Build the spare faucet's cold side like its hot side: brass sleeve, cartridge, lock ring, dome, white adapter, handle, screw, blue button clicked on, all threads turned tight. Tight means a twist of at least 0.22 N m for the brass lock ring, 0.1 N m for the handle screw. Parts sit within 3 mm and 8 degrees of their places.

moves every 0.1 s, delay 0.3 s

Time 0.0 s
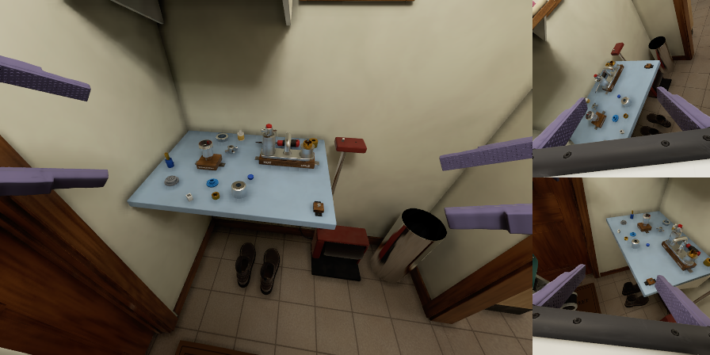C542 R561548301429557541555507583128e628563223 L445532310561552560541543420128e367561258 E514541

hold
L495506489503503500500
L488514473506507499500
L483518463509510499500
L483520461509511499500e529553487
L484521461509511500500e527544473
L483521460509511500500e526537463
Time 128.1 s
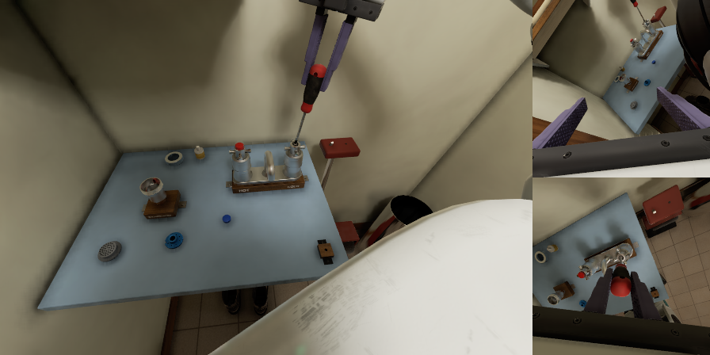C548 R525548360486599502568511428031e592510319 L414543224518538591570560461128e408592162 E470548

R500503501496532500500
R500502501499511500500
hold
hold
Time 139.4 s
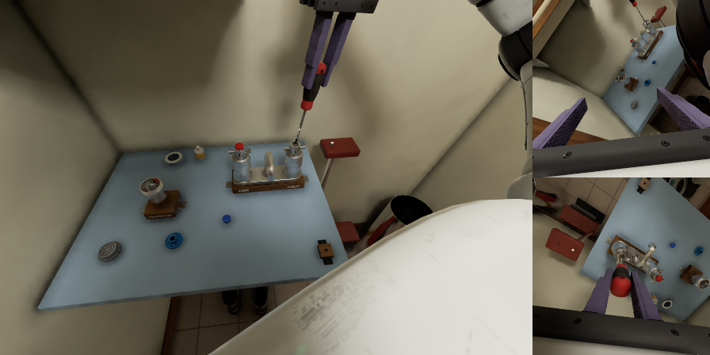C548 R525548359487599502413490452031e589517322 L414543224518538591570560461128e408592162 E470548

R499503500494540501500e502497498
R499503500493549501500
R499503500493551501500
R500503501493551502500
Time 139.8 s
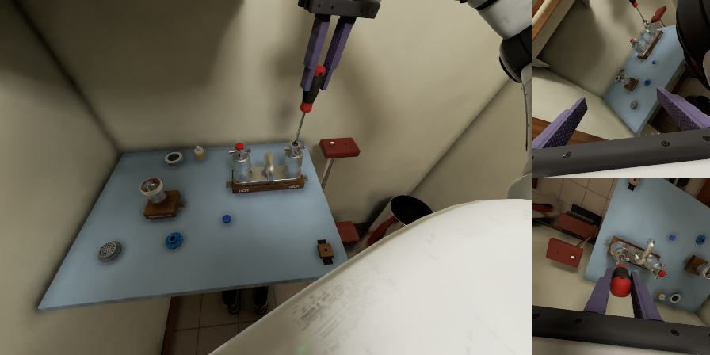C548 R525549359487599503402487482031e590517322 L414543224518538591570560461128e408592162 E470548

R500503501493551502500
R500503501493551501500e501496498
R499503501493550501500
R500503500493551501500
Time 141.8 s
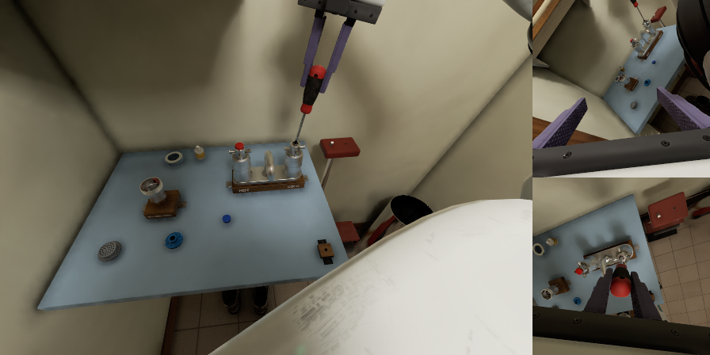C548 R525549359486599503582513445031e592511319 L414543224518538591570560461128e408592162 E470548

R500504500492550501500
R499504500492550501500
R499504500493547501500
R500504500495530501500
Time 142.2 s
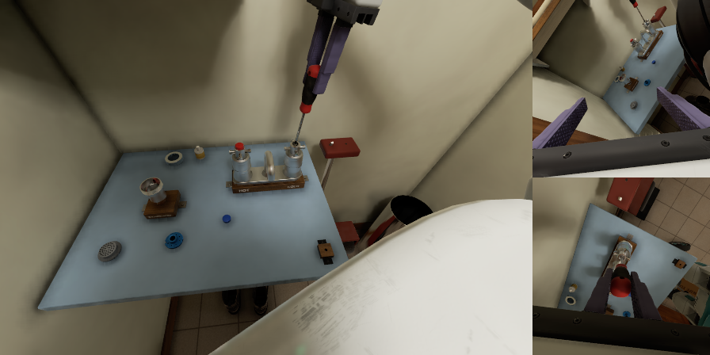C548 R525548360486599503520506402031e592509318 L414543224518538591570560461128e408592162 E470548

R500504500
hold
hold
R500499500499497500500
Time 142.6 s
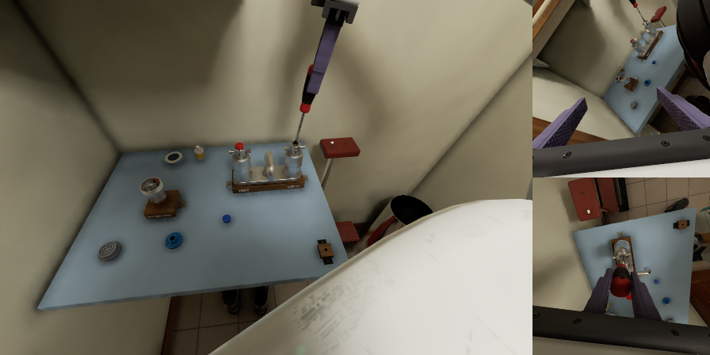C548 R525549359486599503475500403031e592509318 L414543224518538591570560461128e408592162 E470548

R501494499500494500500
R501493499501493500500
R500496500501490500500
R500500501503473499500
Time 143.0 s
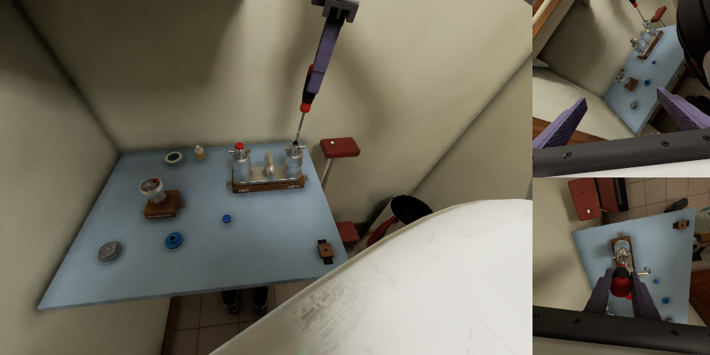C548 R525548359486599502479500402031e592509318 L414543224518538591570560461128e408592162 E470548

R500500500506455499500e500502501
R500500500508448499500
R500500500508447499500
R500500500507447499500
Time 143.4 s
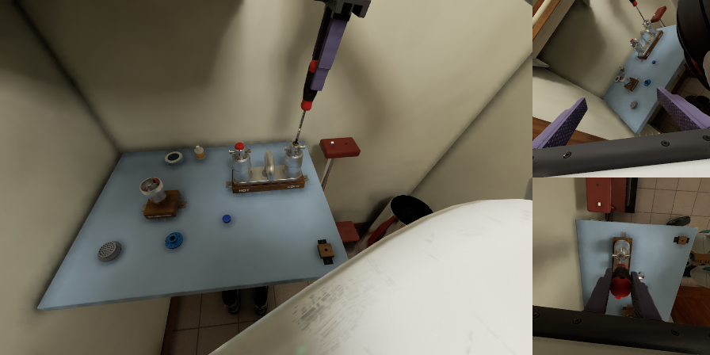C548 R525547359486599502530506405031e591509318 L414543224518538591570560461128e408592162 E470548

R500500500507446499500e500501500
R500500500508446499500
R500499500508446499500
R500500500507446499500
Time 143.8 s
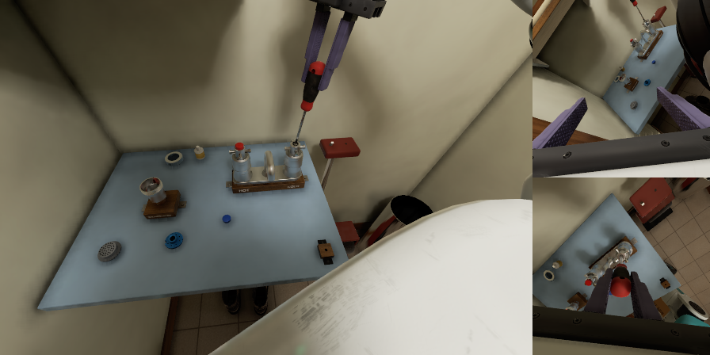C548 R525547359486599502585513449031e591510319 L414543224518538591570560461128e408592162 E470548

R500500500507447499500
R500500500508447499500e500501501
R500500500508446499500
R500499500507446499500
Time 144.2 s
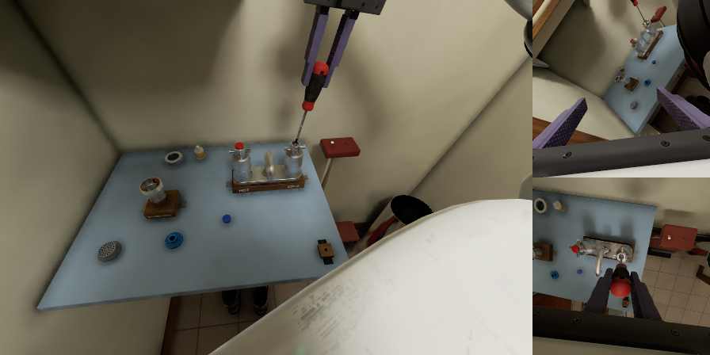C548 R525547359486599502591512540031e591512320 L414543224518538591570560461128e408592162 E470548

R500500500507446498500
R500500500508446498500
R500500499507446499500e500501500
R500500500507447499500
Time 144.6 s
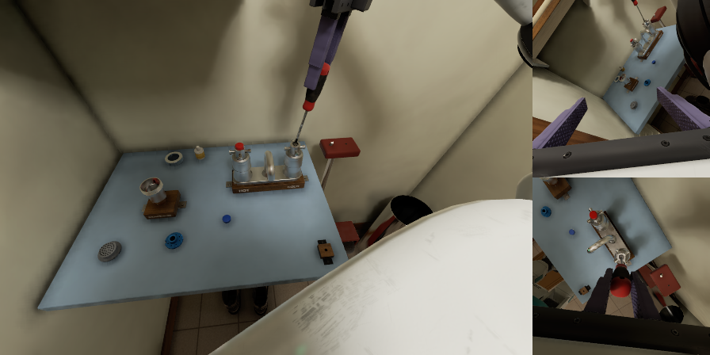C548 R525547359487599502541504591031e590514321 L414543224518538591570560461128e408592162 E470548

R500499500507447499500
R500500500507446499500
R500500500507446499500
R500500500508446498500e500500500
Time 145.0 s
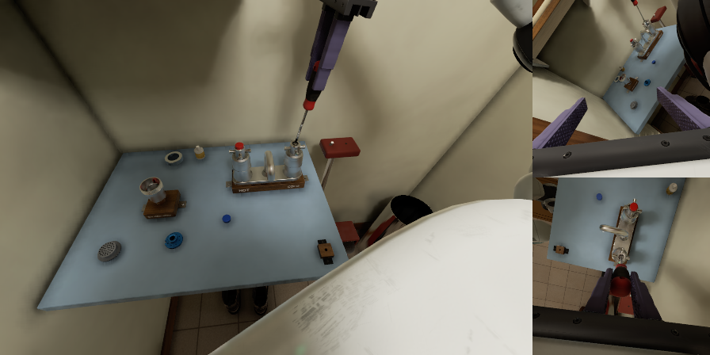C548 R525547359486599502461492592031e590515321 L414543224518538591570560461128e408592162 E470548

R500499500507450498500
R500499500504469499500
hold
R500500500
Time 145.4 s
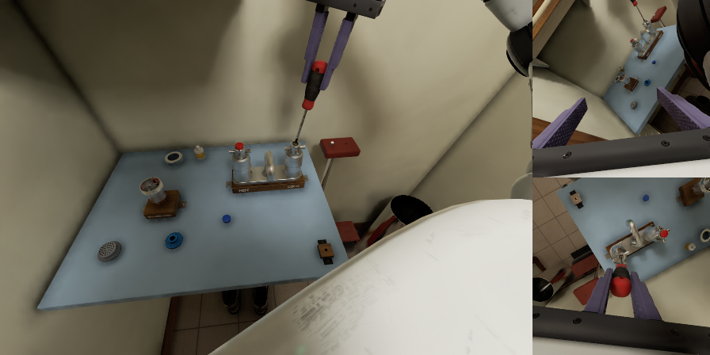C548 R525547359487599502405487529031e590516322 L414543224518538591570560461128e408592162 E470548

R500500499500500500500
hold
R499501500
R499503501
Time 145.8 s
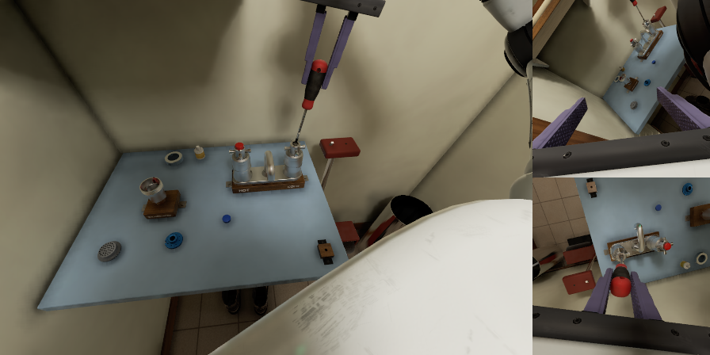C548 R525547359487599502404487525031e590516322 L414543224518538591570560461128e408592162 E470548

R499506501
R499508500500503500500
R499506500497521501500
R499504500494541502500
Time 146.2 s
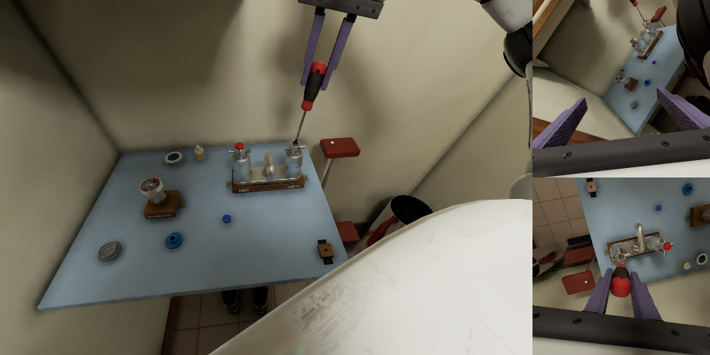C548 R525548359487599502404487526031e590516322 L414543224518538591570560461128e408592162 E470548

R499504501493549502500
R499505500493551502500e502497498
R499505500493551502500e503496497
R499505501492551502500
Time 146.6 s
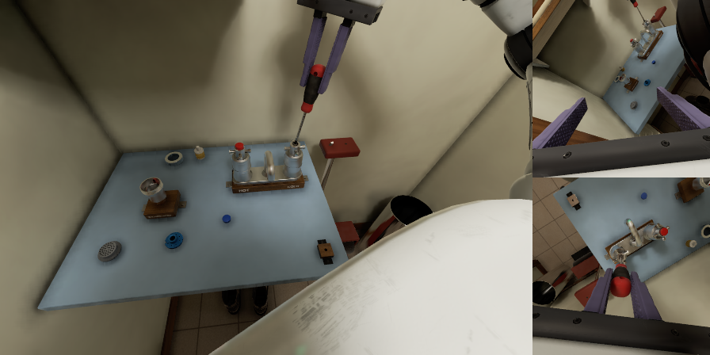C548 R525549359487599503436489576031e590516322 L414543224518538591570560461128e408592162 E470548

R499505501492551502500
R499505501492551501500
R500505500493551501500
R500505500493552502500e503498498
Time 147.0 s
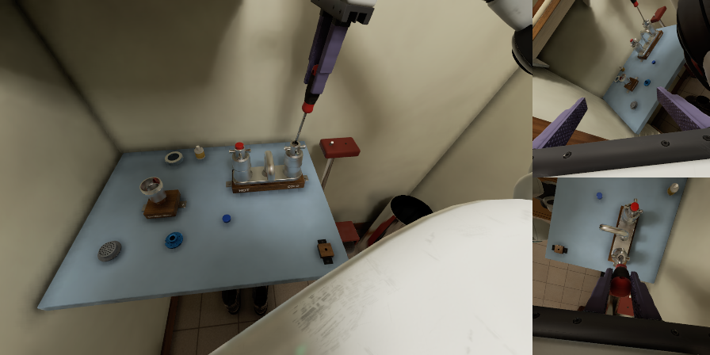C548 R525548359487599503508498600031e591515321 L414543224518538591570560461128e408592162 E470548

R500505501492552502500e502496498
R500505501492552501500
R500505500492552501500
R500505500492551501500
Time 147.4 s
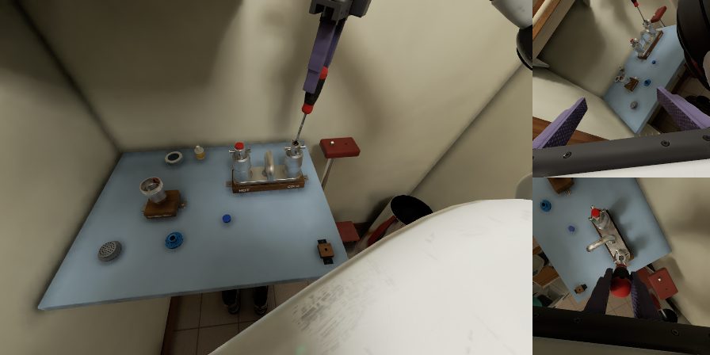C548 R525549360486599503569507572031e591513320 L414543224518538591570560461128e408592162 E470548

R500505500492551501500
R500505500492552501500
R500505501492553501500e502496497
R500505501492553501500
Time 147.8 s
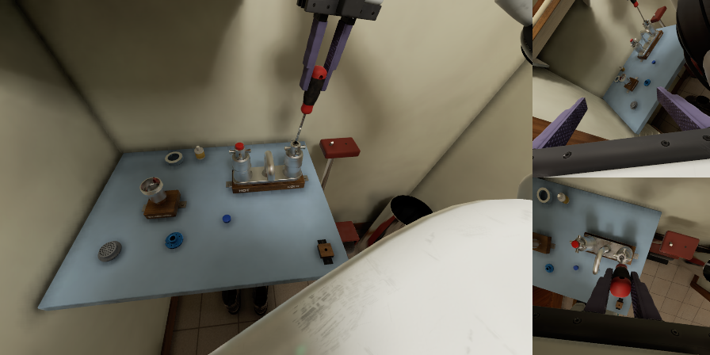C548 R525549359486599503599514493031e591513320 L414543224518538591570560461128e408592162 E470548

R500505500492552501500
R500505500492552501500
R501505500492553501500
R501505501492553501500e502495497
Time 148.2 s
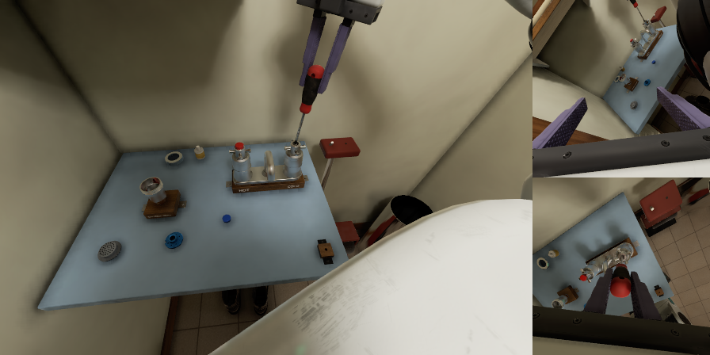C548 R524549359486599503565511425032e591511319 L414543224518538591570560461128e408592162 E470548

R501505501492553501500e502495497
R500505501493550501500
R501505501495532500500
R501505500497513499505
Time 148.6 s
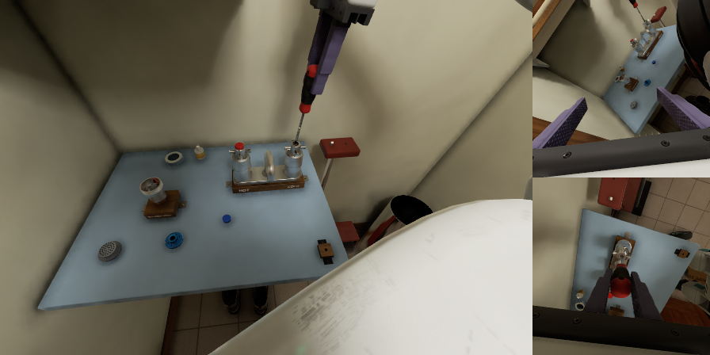C548 R524549359486599503503503400032e592509318 L414543224518538591570560461128e408592162 E470548

hold
hold
hold
hold
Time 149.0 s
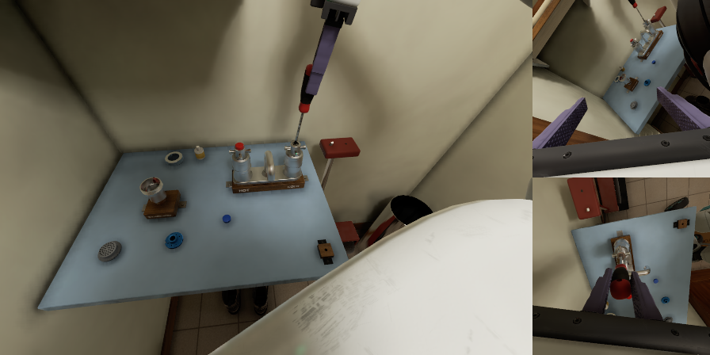C548 R524549359486599503477500403033e592509318 L414543224518538591570560461128e408592162 E470548

hold
R502499500500498499500
R503495500500495499500
R502494500500493499500
R500496500502490500500
R500499500504473500500
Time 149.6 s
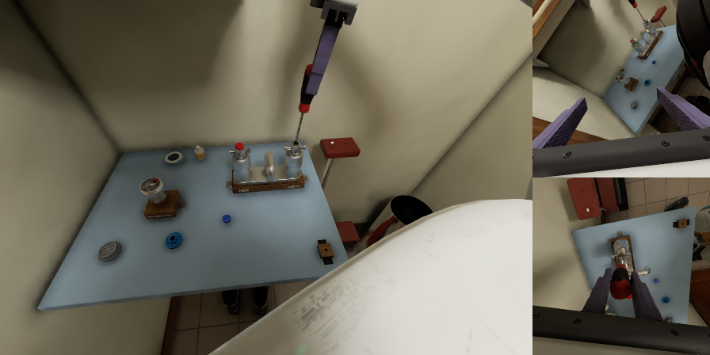C548 R525549359486599503479500402033e592509318 L414543224518538591570560461128e408592162 E470548

R500500500506455499500
R500500500507448499500
R500500500508447499500e500502501
R500500500508447499500
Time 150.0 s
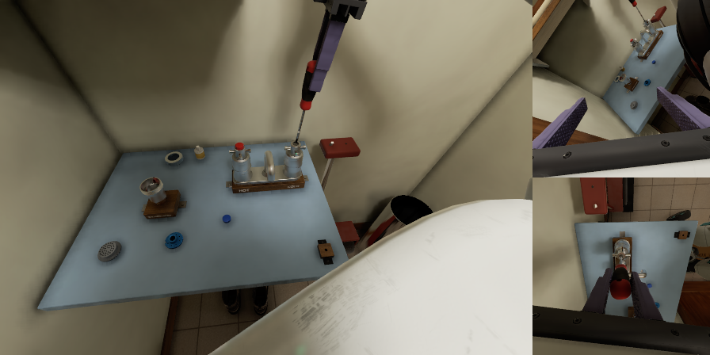C548 R525547359486599502521505402033e591510319 L414543224518538591570560461128e408592162 E470548

R500500500507447499500
R500500500507446498500
R500500500508446499500e499501501
R500500500508446499500
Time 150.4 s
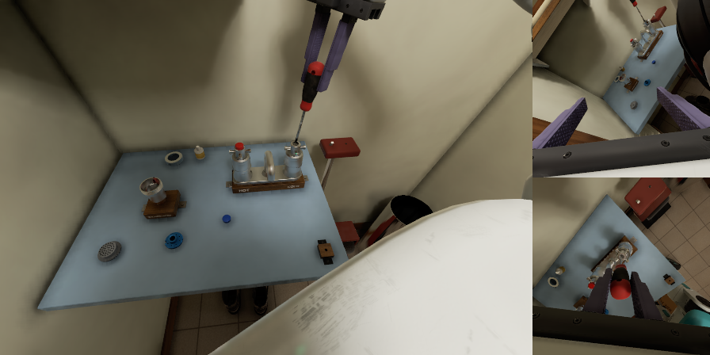C548 R525547359486599502585513449033e591511319 L414543224518538591570560461128e408592162 E470548

R500499500507446499500
R500500500507447499500
R500500500507447499500
R500500500508446499500e500501501
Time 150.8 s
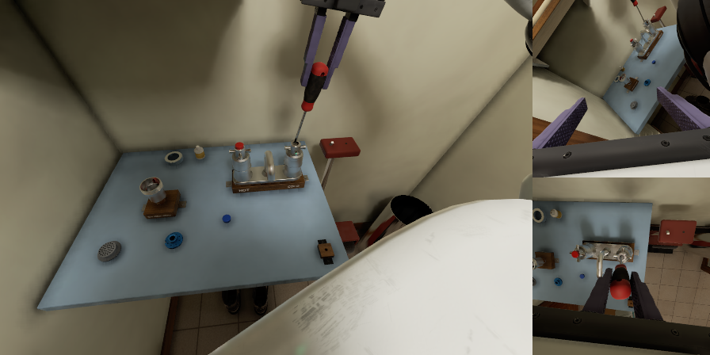C548 R525547359486599502594512531033e591512320 L414543224518538591570560461128e407592162 E470548

R500500500508446499500
R500499500507446499500
R500500500507446498500
R500500500507446498500
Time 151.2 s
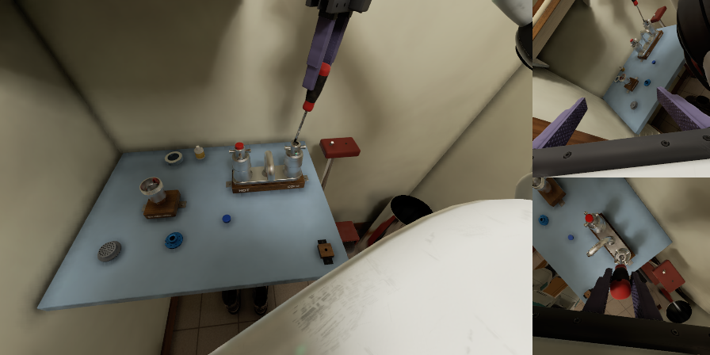C548 R525548359486599503550505586033e591514320 L414543224518538591570560461128e408592162 E470548

R500500500507446499500e500500500
R500500500507447499500
R500500500508447499500
R500500500508446499500
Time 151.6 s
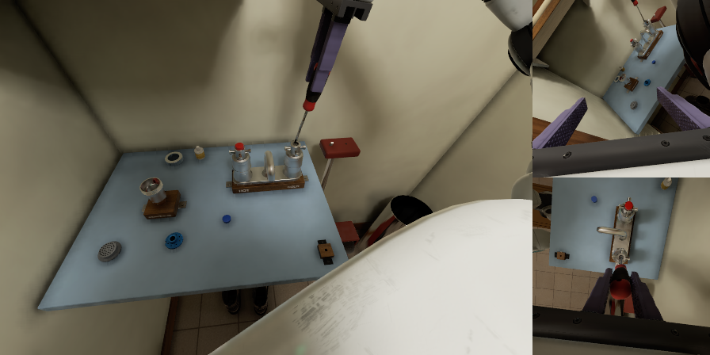C548 R525547359487599502470494595033e590515321 L414543224518538591570560461128e408592162 E470548

R500499500507450498500
R500500500504469499500
hold
R500500500500499500500
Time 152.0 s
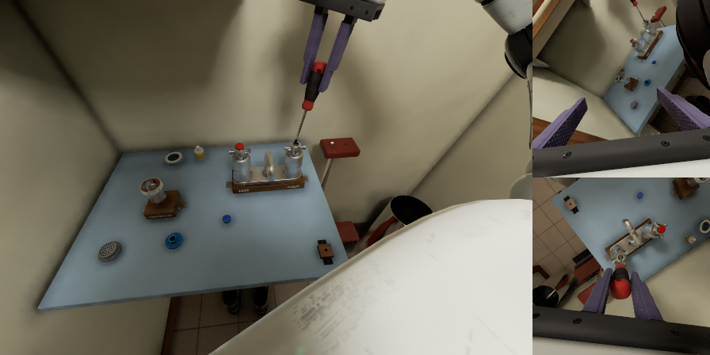C548 R525548359486599503410486542033e590517322 L414543224518538591570560461128e408592162 E470548

hold
R500499500500499500500
R500500501501495500500
R500502501501492500500
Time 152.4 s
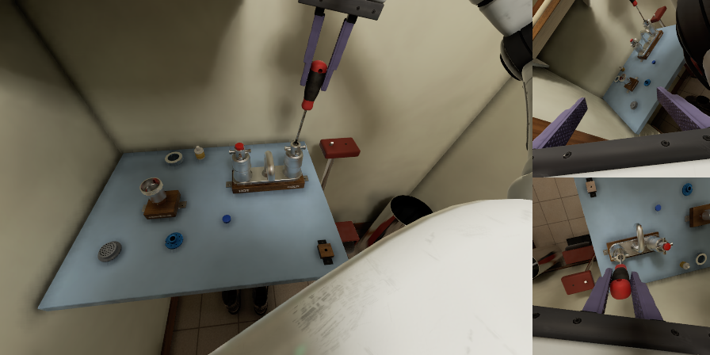C548 R525548359486599502404486525033e590517322 L414543224518538591570560461128e408592162 E470548

R500506501501494500500
R499508501500501500500
R499505500497522500500e502498498
R499504500494543501500e501495498
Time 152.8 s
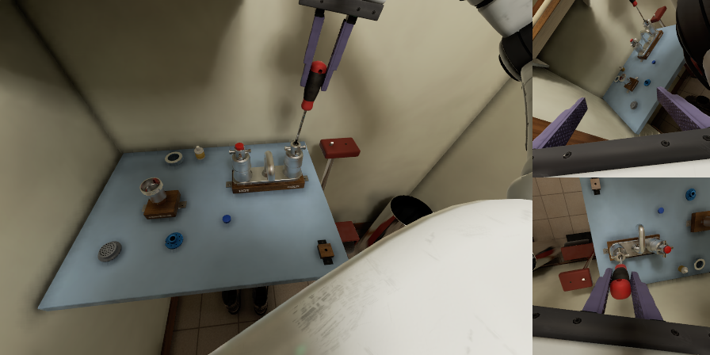C548 R525549360486599502402486517033e590518322 L414543224518538591570560461128e408592162 E470548

R500503500492552502500
R500503500492553502500
R500503500492554502500
R499502500493552502500
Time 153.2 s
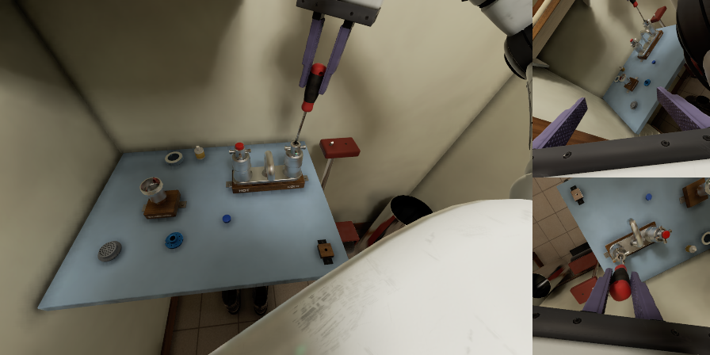C548 R525549360487599503431489571034e590516322 L414543224518538591570560461128e408592162 E470548

R499502501495539502505
R500501501497524501505
R500501500498512501500
hold
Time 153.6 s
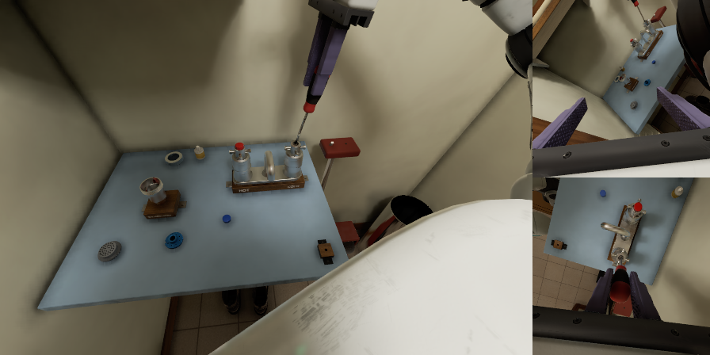C548 R525550360487599502489496599030e590516321 L414543224518538591570560461128e408592162 E470548

R499501500500501500500
hold
hold
hold
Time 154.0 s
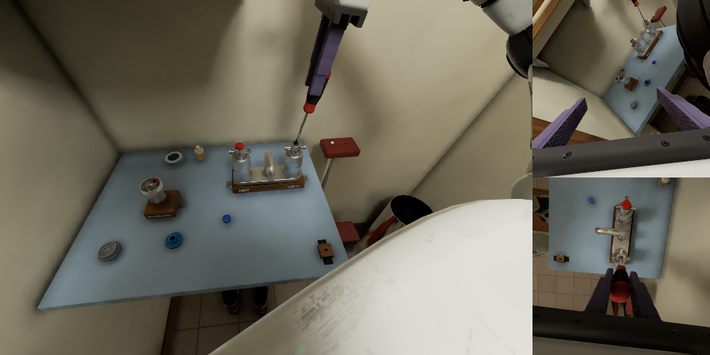C548 R525550360487599502495497600029e590516322 L414543224518538591570560461128e408592162 E470548

R499495502500501503500
R496491504501501505500
R484498512502501510500e504501498
R472510519503501515500
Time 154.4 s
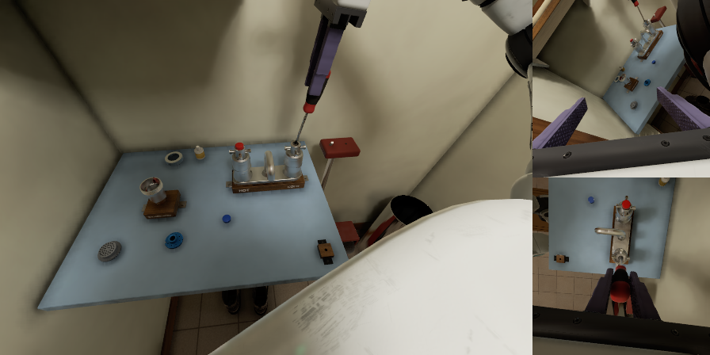C548 R525550360486599502496498600029e590516321 L414543224518538591570560461128e408592162 E470548

R466527524503500516500
R466543526502500516505
R469557526499500514505
R473565529501500512500
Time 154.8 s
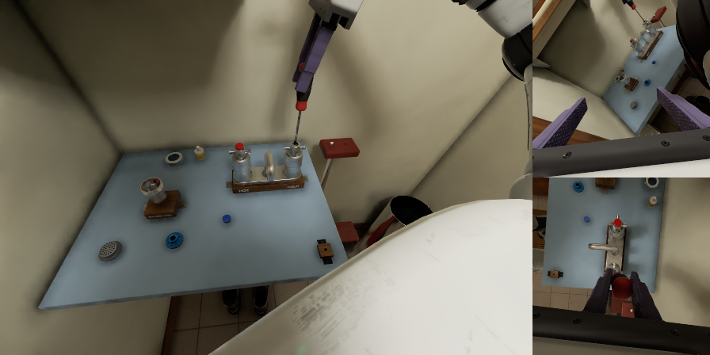C548 R514550367467594503496495600034e590519323 L414543224518538591570560461128e408592163 E470548

R475568531504500511505
R474563533505500511505
R473567535503500510505
R478564524501496509505
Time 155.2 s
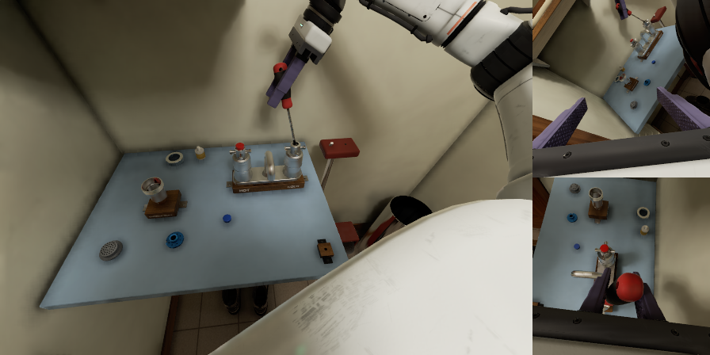C548 R500565375447584497495500600040e587528327 L414543224518538591570560462128e408593164 E470548

R487555517503496511505
R495548514504496511505
R504545509506495508505
R511537505507495506505 L502499502
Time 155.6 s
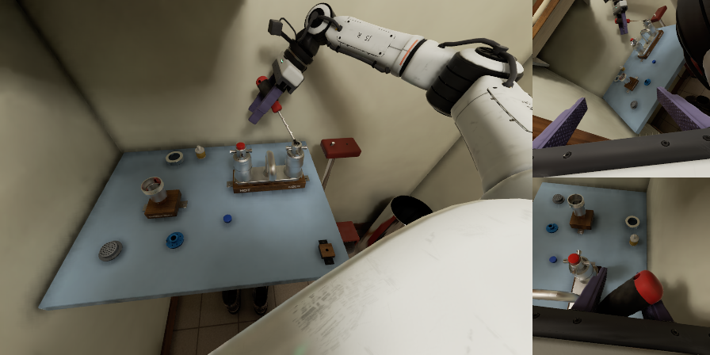C548 R487583385436577493496505600054e577537331 L414543224518538591570560461128e408592163 E470548

R517536502508494506505e516518495
R523540502e522518493 L502499502
R529545502
R503502503500500501505 B500500500
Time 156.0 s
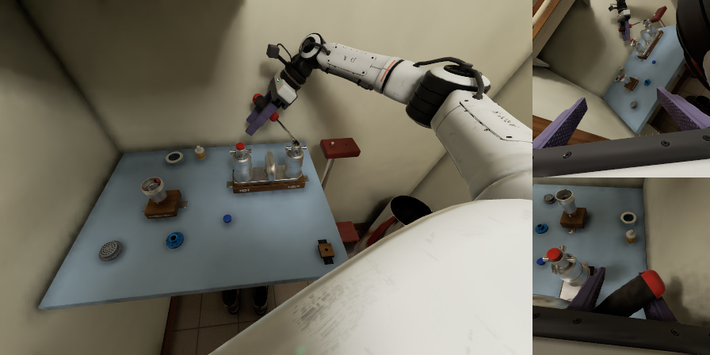C548 R487594387437577492498508600060e574540332 L414543224518538591570560461128e409592163 E470548

B500500500
R501500501495501506500
hold
R500499498503494507505
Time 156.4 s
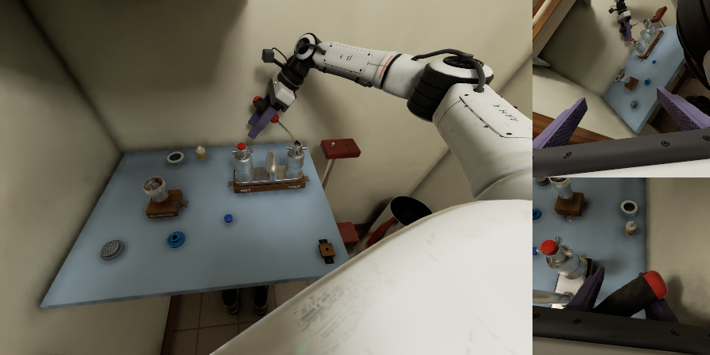C548 R488595388441581494497506600061e573538332 L414543224518538591570560461128e408592162 E470548

R504505499502496502500
R502504500
R501502500
hold
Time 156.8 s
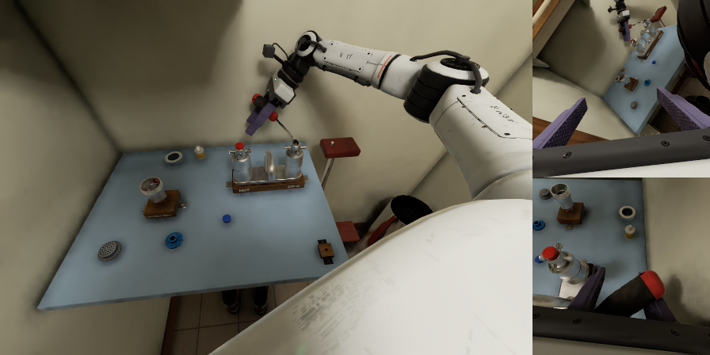C548 R487593387439579492499509600058e572538331 L414543224518538591570560461128e408592162 E470548

R501501500
R498498497502498502500
R496494493502499503500
R495492490501501503500
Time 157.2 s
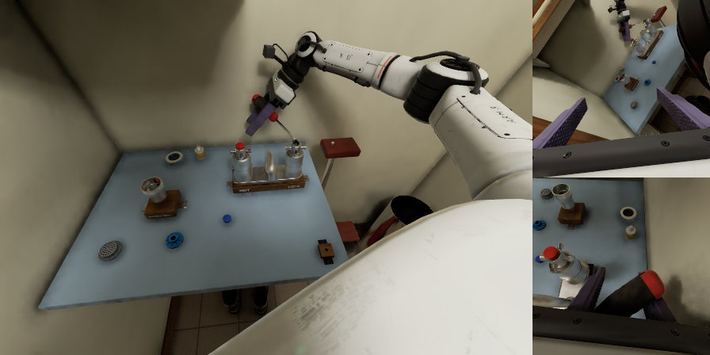C548 R486593387438578492498508600057e572538331 L414543224518538591570560461128e408592162 E470548

R496490490501501503505
R497491488500502503505
R498491489500503504505
R498490489500502504500
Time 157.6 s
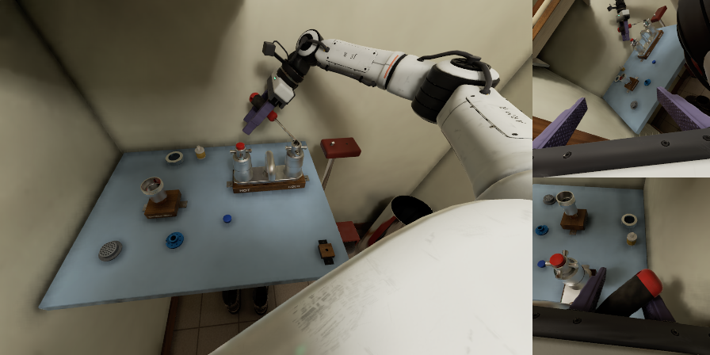C548 R484589384435576494498507600053e576538330 L414543224518538591570560461128e408592162 E470548

R498490490500502504505
R497489490500502504505
R497490491500502504505
R499494494500501502505
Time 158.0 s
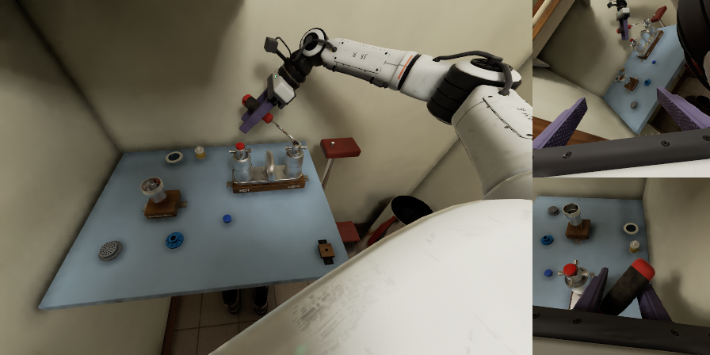C548 R482584379430572497502507600044e582537328 L414543224518538591570560461128e408592162 E470548

R500498498500500500505
R500500500500500500505
R500501501500500500505
R501501501
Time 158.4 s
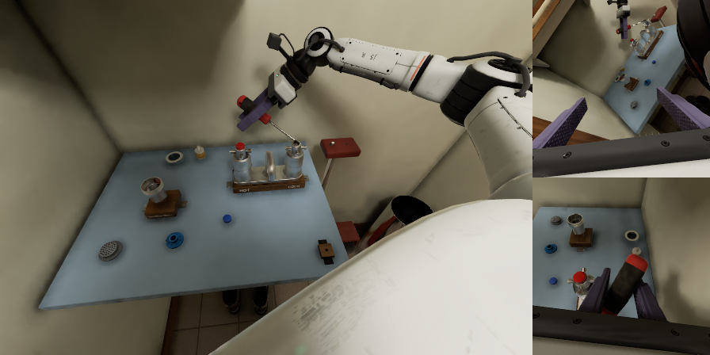C548 R482582377429570498504507600039e585537327 L414543224518538591570560461128e408592162 E470548

R500500500500500500505
R500500500498502500500
R500500500495505500500
R500500500493506500505
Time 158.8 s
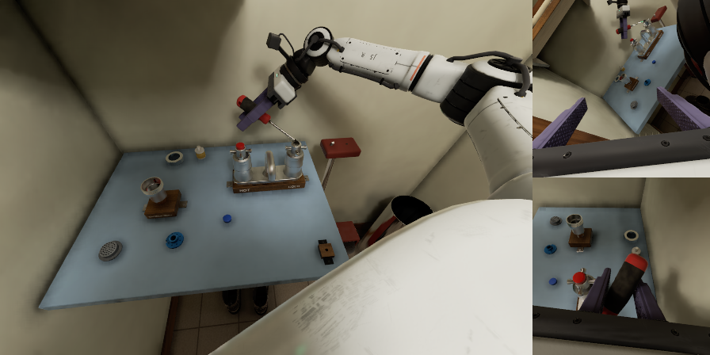C548 R482582377429570499506508600038e585537327 L414543224518538591570560461128e408592162 E470548

R500500499493506500505
R500500499493507500505
R500500500492507500505
R500500500492507500505
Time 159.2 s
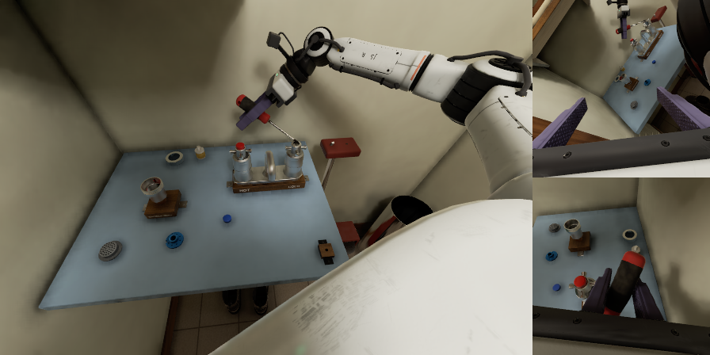C548 R482582377428570498514517598034e585537327 L414543224518538591570560461128e408592162 E470548

R500500499493507499505
R500499499493507499505
R499499500493507500500
R499500500495505500505
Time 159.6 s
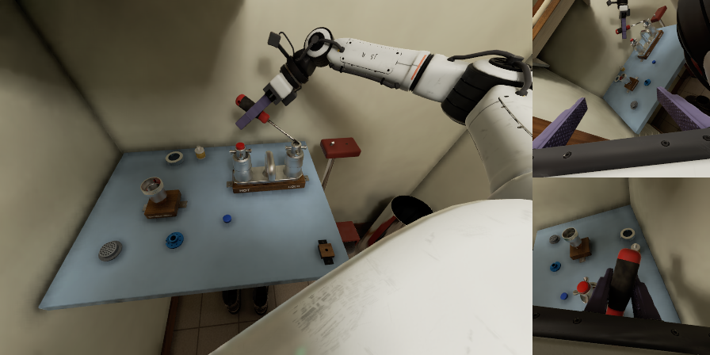C548 R482582377429570498524527593030e585536327 L414543224518538591570560461128e408592162 E470548

hold
hold
R499495500
R498490500500501501505
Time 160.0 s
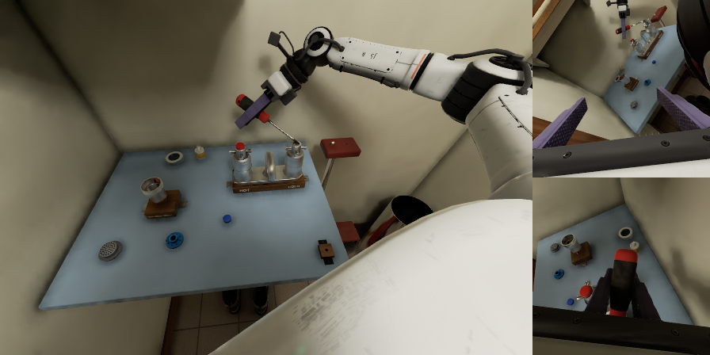C548 R482582377429570498530534589029e585536327 L414543224518538591570560461128e408592162 E470548

R499482497503499506500
R501476493506496512500
R504474490507495514500
R504475490508495515500
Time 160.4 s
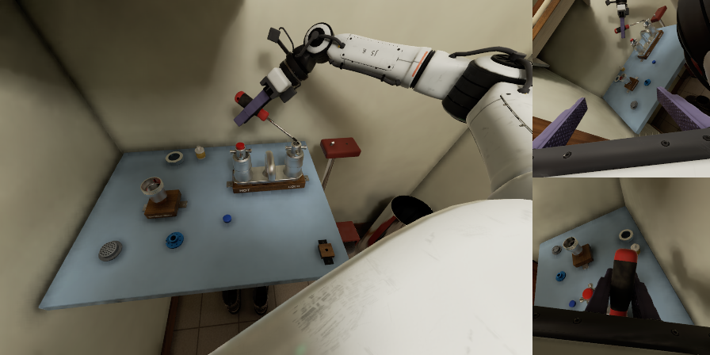C548 R481576376424565499527533591029e587536326 L414543224518538591570560461128e408592162 E470548

R505476489508495515500
R507478488507496515500
R509479488507496515500
R510480488507495514500
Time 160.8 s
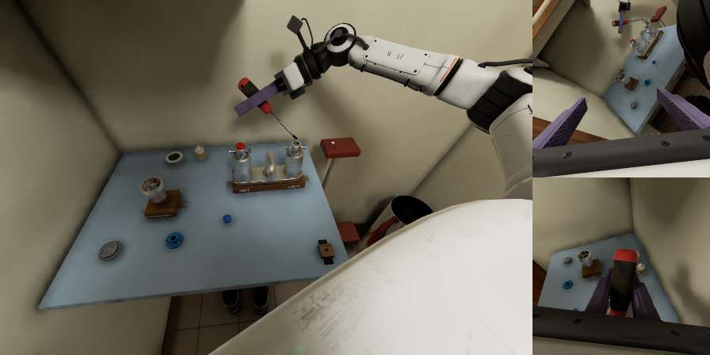C548 R483565371411546500514526596029e597539320 L414543224518538591570560461128e408592162 E470548

R511482487508495514500
R512484487508495514500
R513485486507495515500
R514486486507495515500
